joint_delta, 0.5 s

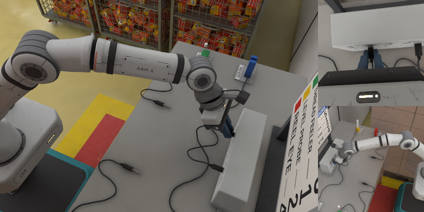R joints -23 43 61 -16 49 31, 789 263 83, 51 0 -86, -1 -100 -1, 13. Torso joints 343. Base. Camera 754 -172 709, -24 56 -80, 92 40 0

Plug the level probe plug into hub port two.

R500499500506507496521
